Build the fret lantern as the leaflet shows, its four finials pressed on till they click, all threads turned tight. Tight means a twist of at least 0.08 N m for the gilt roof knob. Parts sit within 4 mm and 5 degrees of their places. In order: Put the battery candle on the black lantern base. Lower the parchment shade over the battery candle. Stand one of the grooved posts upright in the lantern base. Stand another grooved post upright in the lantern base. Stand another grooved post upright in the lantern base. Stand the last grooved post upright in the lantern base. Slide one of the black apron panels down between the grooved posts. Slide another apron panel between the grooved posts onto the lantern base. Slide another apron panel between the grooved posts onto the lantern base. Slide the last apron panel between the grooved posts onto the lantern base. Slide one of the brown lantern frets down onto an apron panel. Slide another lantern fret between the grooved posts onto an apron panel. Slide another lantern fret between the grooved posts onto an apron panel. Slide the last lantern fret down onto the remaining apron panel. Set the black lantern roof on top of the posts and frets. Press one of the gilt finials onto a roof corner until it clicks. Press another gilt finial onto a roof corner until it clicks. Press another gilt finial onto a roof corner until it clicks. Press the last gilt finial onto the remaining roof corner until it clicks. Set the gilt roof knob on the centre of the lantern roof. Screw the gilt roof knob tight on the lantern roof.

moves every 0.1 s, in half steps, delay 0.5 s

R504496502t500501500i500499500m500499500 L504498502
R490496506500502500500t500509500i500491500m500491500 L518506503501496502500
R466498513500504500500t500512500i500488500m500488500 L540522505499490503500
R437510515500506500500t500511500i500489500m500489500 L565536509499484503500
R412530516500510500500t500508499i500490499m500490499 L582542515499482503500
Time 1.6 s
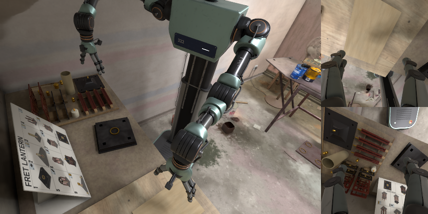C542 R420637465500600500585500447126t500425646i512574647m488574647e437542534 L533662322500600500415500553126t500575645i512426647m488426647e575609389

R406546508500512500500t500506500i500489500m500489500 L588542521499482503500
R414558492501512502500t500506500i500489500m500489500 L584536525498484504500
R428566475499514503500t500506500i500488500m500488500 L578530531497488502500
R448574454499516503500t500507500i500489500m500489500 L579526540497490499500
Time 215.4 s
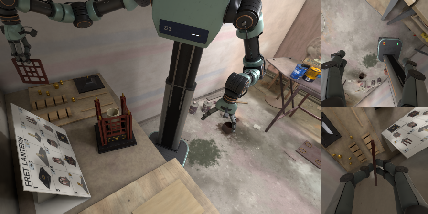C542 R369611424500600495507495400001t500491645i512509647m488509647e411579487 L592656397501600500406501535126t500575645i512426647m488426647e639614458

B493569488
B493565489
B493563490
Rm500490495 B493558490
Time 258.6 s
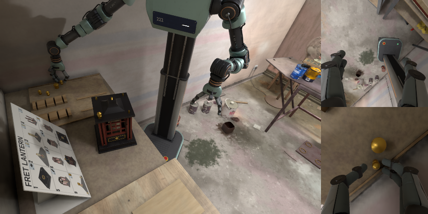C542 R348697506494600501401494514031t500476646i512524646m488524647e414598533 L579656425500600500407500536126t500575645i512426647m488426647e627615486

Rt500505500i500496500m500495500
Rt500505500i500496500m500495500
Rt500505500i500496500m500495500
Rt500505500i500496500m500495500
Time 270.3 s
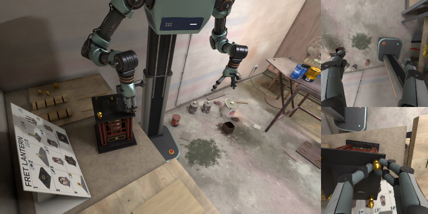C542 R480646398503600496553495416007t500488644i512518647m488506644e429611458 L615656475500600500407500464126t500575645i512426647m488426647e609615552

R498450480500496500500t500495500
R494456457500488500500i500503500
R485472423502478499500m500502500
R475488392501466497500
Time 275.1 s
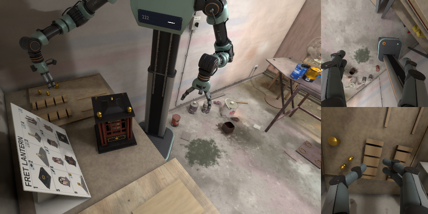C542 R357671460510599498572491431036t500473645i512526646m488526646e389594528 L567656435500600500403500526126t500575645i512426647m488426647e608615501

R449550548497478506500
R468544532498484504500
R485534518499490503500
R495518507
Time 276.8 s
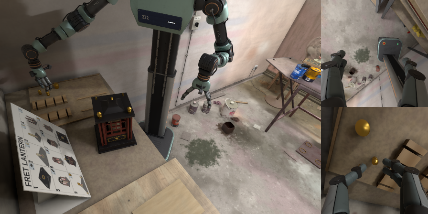C542 R338692475506600497588494453036t500473645i512526646m488526646e392599520 L566656435500600500403500526126t500575645i512426647m488426647e608615501

Rt500504500m500496500
Rt500504500i500495500m500496500
Rt500504500i500495500m500496500
Rt500504500i500495500m500496500
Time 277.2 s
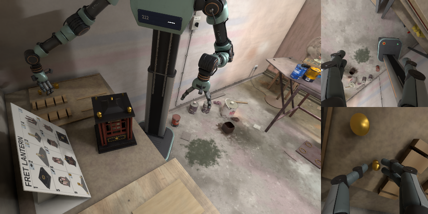C542 R338699475505600497588494452029t500476645i512522646m488523646e394601513 L566656435500600500403500526126t500575645i512426647m488426647e608615501

Rt500504500i500495500m500496500
Rt500504500i500495500m500496500
Rt500504500i500495500m500496500
Rt500504500i500495500m500496500
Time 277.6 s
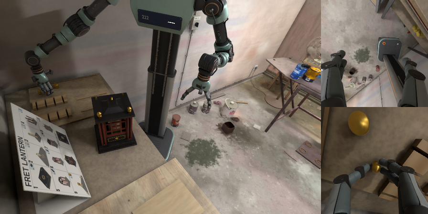C542 R338700475505600498588495453020t500481645i512517646m488519646e394601512 L566656435500600500403500526126t500575645i512426647m488426647e608615501

Rt500499500i500495500m500501500
Rt500501499i500499499m500499499
Rt500506498i500496498m500496499
Rt500509497i500494497m500494498
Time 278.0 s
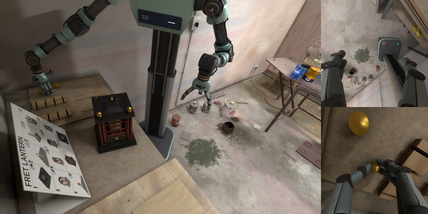C542 R338700475505600498588495452010t500486645i512512647m488514646e394601512 L566656435500600500403500526126t500575645i512426647m488426647e608615501

Rt500507498i500495498
Rt500506497i500495498m500493497
Rt500506497
Rt500507497m500493497
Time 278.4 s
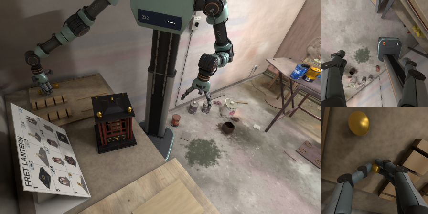C542 R338700475505600498588495452008t500486646i512509647m488513646e394601512 L567656435500600500403500526126t500575645i512426647m488426647e608615501

hold
R503494501t500508497
R501476502m500492497
R503454501
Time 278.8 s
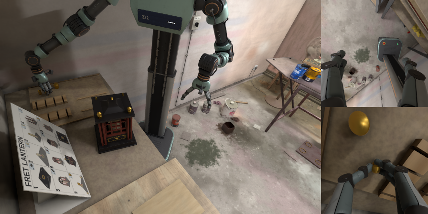C542 R338700475505600498588495452005t500488645i512507646m488513646e394601512 L566656435500600500403500526126t500575645i512426647m488426647e608615501

R518438487499500498500
R535430468499502498500t500509496i500495498m500491497
R553426448498504497500
R570424434499506494500t500510496
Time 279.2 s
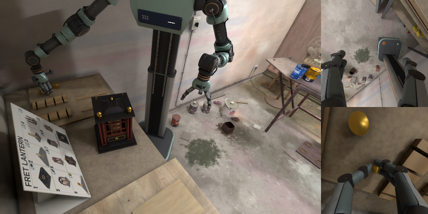C542 R338699475505600498588495452004t500488645i512507646m488512646e394601512 L566656435500600500403500526126t500575645i512426647m488426647e608615501

R583424427499508494500
R586428432500508496500m500490496
R586434441501506495500
R583438448500506493500
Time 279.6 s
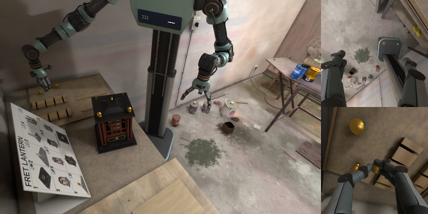C542 R341688471505600497588494452004t500488645i512507646m488512646e391598523 L566656435500600500403500526126t500575645i512426647m488426647e608615501

R566452462499506494500
R548466475
R526482489
hold
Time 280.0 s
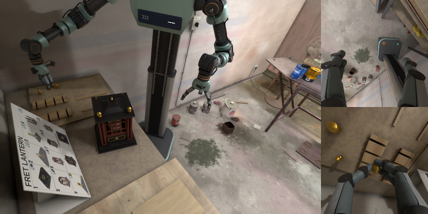C542 R357672457508600497585492447004t500489645i512507646m488512646e390596527 L567656435500600500403500526126t500575645i512426647m488426647e608615501

hold
hold
hold
hold
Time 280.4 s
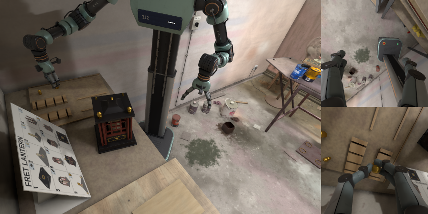C542 R371662448511599496582489444004t500489645i512507646m488512646e392598525 L567656435500600500403500526126t500575645i512426647m488426647e608615501

B500500504
B499498515
B498495530
B497493545
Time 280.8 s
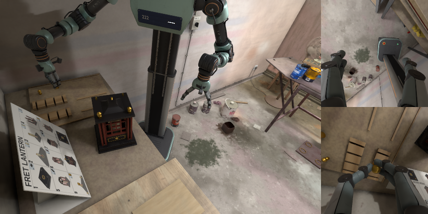C542 R372662448512599496582488444004t500489645i512507646m488512646e392598525 L566656435500600500403500526126t500575645i512426647m488426647e608615501

B496491558
R501498502 B496490565
B496489571
B496489571
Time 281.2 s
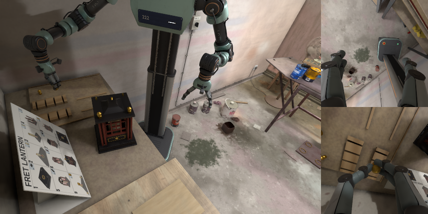C542 R374662444512599497584488447004t500489645i512507646m488512646e391598523 L569656437500600500403500523126t500575645i512426647m488426647e608615502

B496490564
B497491557
B498493545
B498496532
